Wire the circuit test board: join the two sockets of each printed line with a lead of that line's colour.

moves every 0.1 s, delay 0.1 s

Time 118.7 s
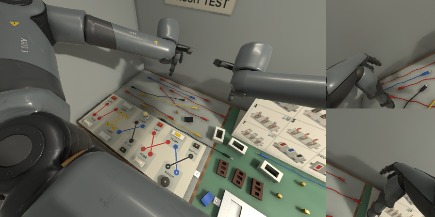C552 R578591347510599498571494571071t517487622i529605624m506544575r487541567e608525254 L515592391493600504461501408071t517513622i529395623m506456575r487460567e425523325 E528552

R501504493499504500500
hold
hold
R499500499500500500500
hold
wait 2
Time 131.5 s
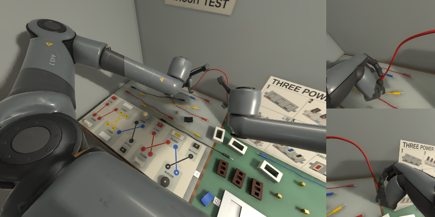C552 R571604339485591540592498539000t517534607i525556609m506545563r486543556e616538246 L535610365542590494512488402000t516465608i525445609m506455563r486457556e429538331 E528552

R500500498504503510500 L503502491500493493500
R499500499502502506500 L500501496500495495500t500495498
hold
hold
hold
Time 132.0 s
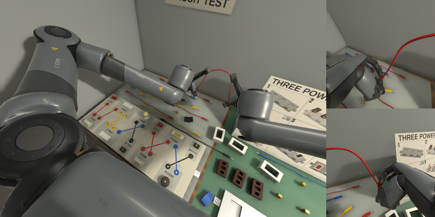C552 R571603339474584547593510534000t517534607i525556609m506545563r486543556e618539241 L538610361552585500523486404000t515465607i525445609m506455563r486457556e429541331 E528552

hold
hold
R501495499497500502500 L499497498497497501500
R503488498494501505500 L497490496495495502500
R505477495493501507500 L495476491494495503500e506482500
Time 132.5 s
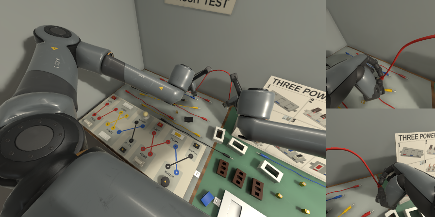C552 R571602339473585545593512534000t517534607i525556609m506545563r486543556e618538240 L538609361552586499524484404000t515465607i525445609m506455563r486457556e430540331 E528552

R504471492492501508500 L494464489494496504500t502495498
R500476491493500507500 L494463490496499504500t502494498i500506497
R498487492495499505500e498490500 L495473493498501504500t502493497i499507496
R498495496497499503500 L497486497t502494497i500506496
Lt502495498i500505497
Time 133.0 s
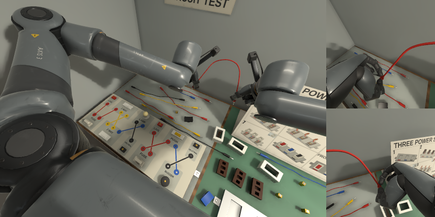C552 R572591336462586535591527531000t517534607i525556609m506545563r486543556e619530235 L535594358546588494530478407000t515465608i525445610m506455563r486457556e429531330 E528552

hold
Lt501495498
hold
hold
B499500505
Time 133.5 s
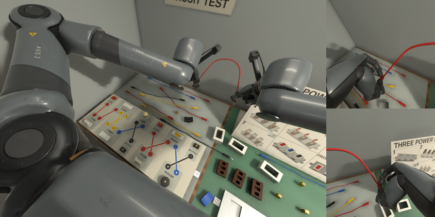C552 R571591335461586534591529531000t517534607i525556609m506545563r486543556e619530235 L535593357546589494530478407000t515465608i525445609m506455563r486457556e429530329 E528552

B498500514
B496500526
R497500499 B495500537
L496500499 B494500545
B493500552
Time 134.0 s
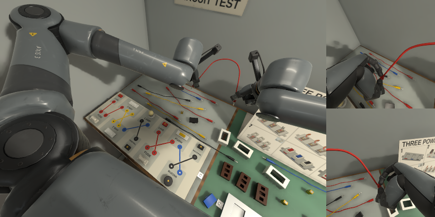C552 R571591335461586534591529531000t517534607i525556609m506545563r486543556e618530235 L535593357546589494530478407000t515465608i525445609m506455563r486457556e428530329 E528552

B492499559
R499500499 B491499566
B490499571
B489499575
L498500499 B489499579
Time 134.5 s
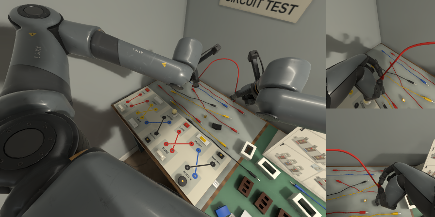C552 R571591336461586534591529531000t517534607i525556609m506545563r486543556e618530235 L535593357546589494530478407000t515465608i525445609m506455563r486457556e428530329 E528552

B489499580
B488499580
B488499579
B489499576
B489499571
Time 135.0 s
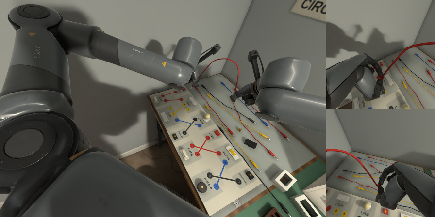C552 R571591336461586534591529531000t517534607i525556609m506545563r486543556e618530235 L534593357546589494530478407000t515465608i525445609m506455563r486457556e428530329 E528552

B489499565
L499503500t502495498 B488499562
B490499551
B493499543
R491499501 L491500502 B495500537
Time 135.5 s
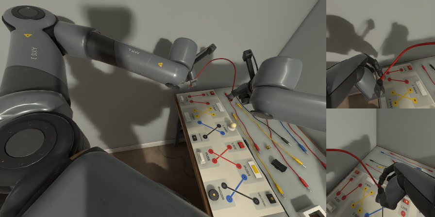C551 R567592338460585534590529531000t517534607i525556609m506545563r486543556e611530242 L530593359545589494530478407000t516465608i525445609m506455563r486457556e419531331 E528552

R500500497 B497500528
Lt502494497i500506496 B499500517
R505502499 L505501499i500505497 B500500507
Lt502495497
hold
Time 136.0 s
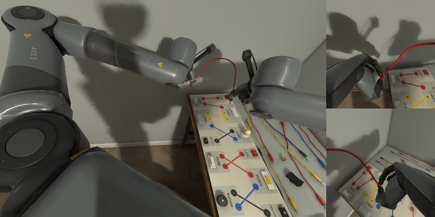C551 R567591338461586534591529531000t517534607i525556609m506545563r486543556e612531242 L531593360545589494530478407000t516465608i525445609m506455563r486457556e421531331 E528552

Lt501495498
L496500499
R499501499
hold
hold
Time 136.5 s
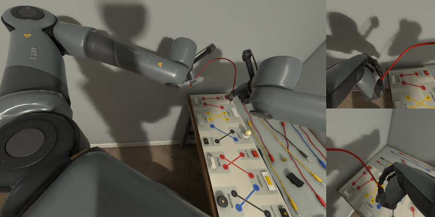C551 R567591338461586534591528531000t517534607i525556609m506545563r486543556e613530241 L531593359546589494530478407000t516465607i525445609m506455563r486457556e421531331 E528552

hold
hold
R498500499 L498500498
hold
hold
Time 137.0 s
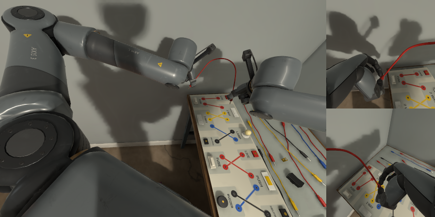C551 R567591338461586534591529531000t517534607i525556609m506545563r486543556e613530241 L531593359546589494530478407000t516465607i525445609m506455563r486457556e421531331 E528552

R502503501504498501500 L500502500501499497500
R507505503508496502500 L503504500502497494500
R518511508510494503500 L513509499504496492500
R530517514511493504500t501504499 L525514500505496490500
R536522518511493504500t501505498 L532518503504497490500
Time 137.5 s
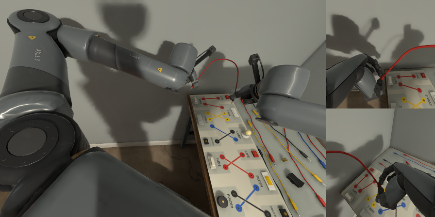C551 R572593340457581540588528539000t517534607i525556609m506545563r486543556e616534236 L535595359552585499532479408000t516465607i525445609m506455563r486457556e423534332 E528552

R538523520510494503500t501506498i500494496 L533519506504498492500
R536522521509494503500t501507497i500493495e503515491 L533518508504498493500t502493497i500507496e550519514
R535521521509494503500t501508497i499492495e502514497 L533518510503498493500t502492497e551521510
R534522521508493503500t501509496i499491494e502509499 L533518513503499494500t502491496i499509495e547533507
R534523522508493504500t502511495i499490493e499516510 L534520515503500494500t502490495i499510494e545546503
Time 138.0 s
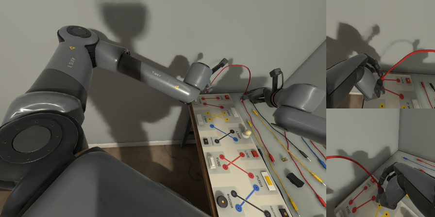C551 R591604351446570547580525554000t517534608i525555609m506545563r486543556e618542230 L554604363564576507533481408000t516465607i525445609m506455563r486457556e438544338 E528552

R531525522508492505500e496515518 L533521518503500494500t503489495e542554497
R525527520508491505500e492503529 L531522520504500494500e542552492
R518521518509492505500e486487540 L524522518504501495500i499511493e539540490
R520513515509494504500e481481547 L518522516503501495500e535533489
R519505512509495502500e480488544 L513520514502501495500e531527489
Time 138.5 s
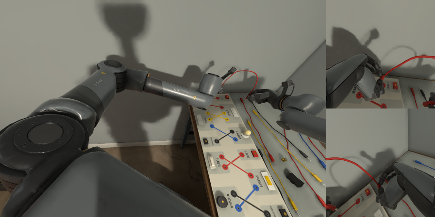C551 R607616363432557546567523570000t517534608i525556609m506545563r486543556e615546240 L572615372571570511531483406000t515465607i525445610m506455563r486457556e451568336 E528552

R508503507508494502500e483501534 L508520509502502496500e527523489
R501503503506495502500i499490494 L503516505e523520489
R498503499503497502500t502507497i500493496 L499510502502500499500t503490495i499510494e519513492
R497502497501500501500t501505498i499495497 L498503500501500499500t503493497i500507496e518506495
Lt503495498i500505497e517501497
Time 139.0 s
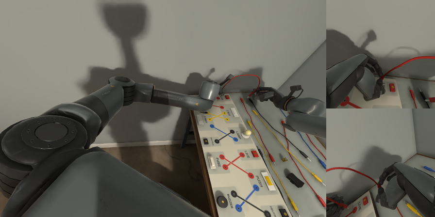C551 R614617368425548546559517579000t517535608i525556609m506545563r486543556e609543252 L578624377575566511528485405000t515465607i525445610m506455563r486457556e456579332 E528552

hold
Lt502495498
hold
L498500500
R497502498 L497500501
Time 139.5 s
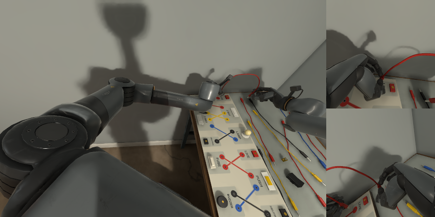C551 R614617368426548546559517579000t517534608i525556609m506545563r486543556e610544252 L578624377575565511528484405000t516465608i525445610m506455563r486457556e456580332 E528552

hold
hold
hold
L502506497501500500500
L505512495502500500500t501494497i500506496
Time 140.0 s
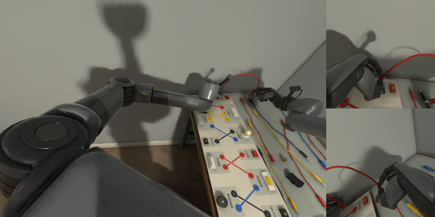C551 R614618368426548546560517579000t517534608i525556609m506545563r486543556e609544252 L578624378575565512528485405000t516465608i525445610m506455563r486457556e456579332 E528552

L504513496
L499510499t501493497i499507496e520508492
L496507500e517509492
L495505501e517508493
L496504501
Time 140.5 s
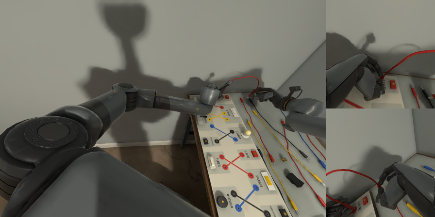C551 R614618368426548546560517579000t517534608i525556609m506545563r486543556e609544252 L579630377575565512528486405000t516465608i525445609m506455563r486457556e458584329 E528552

L496504499500500502500
L496503499499500508500t502492497
L496502499499500513500t502491496i499509495
L497502499499500510500t502492497i499508496
Lt502493497i500507497
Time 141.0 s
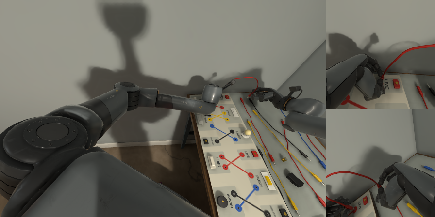C551 R614618368426548546560516579000t517534608i525556609m506545563r486543556e609544252 L578631377566574512529489405000t516465608i525445609m506455563r486457556e460583329 E528552

L497500500500500501500
hold
hold
hold
L499501500500500499500t502491495i499507495m500500501
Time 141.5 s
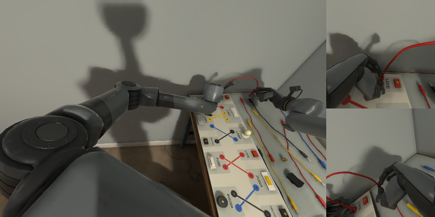C551 R614618368426548546560517579000t517534608i525556609m506545563r486543556e609544252 L578631377565576511529489405000t516466608i525445610m506455563r486457556e461582330 E528552

L499503500500500498500t502487493i499510493
L498505500500500498500t503487493i499511493
L497506500t503486493i499512493
Lt503484492i499514491
Lt504481490i499516489
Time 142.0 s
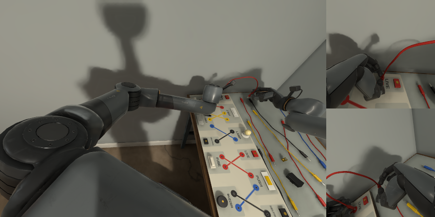C551 R614618368426548546560516579000t517534608i525556609m506545563r486543556e610544252 L578632377566574512529489405000t516465608i525445610m506455564r486457556e461583329 E528552

Lt505479488i499518487
Lt505477486i498520485
Lt504481489i499517488
L498501500t501493497i499506497
L498500500t500501500i500499500
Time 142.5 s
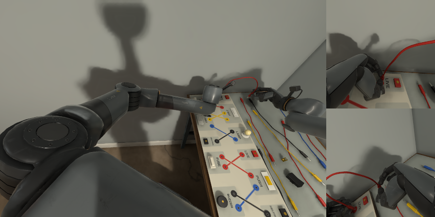C551 R614618368426548546560516579000t517534608i525556609m506545563r486543556e610544252 L578632377566574511529489405000t515465608i525445610m506455564r486457556e461583329 E528552

L498499500500500502500t500502500
L498498500500500504500t500503500i500497500
L499496499499500509500t500503500i500497500
L500494498498500514500t501504500i501494500m500501502r500501502
L500494498498500516500t501501499m500501505r500502506
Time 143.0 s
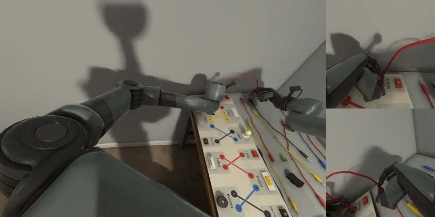C551 R614618368426548546560517579000t517534608i525556609m506545563r486543556e610544252 L578631377558581511530491405004t515469608i525442610m506455564r486457556e463581330 E528552

L500495498499500516500i500497499m500500506r500503507e542482494
L500495498498500516500t501499500m500500506r500501506
L499495499498499516500m500500505r500500504
L498496498498499516500m500500504r500500503
L498496497499500515500m500500503
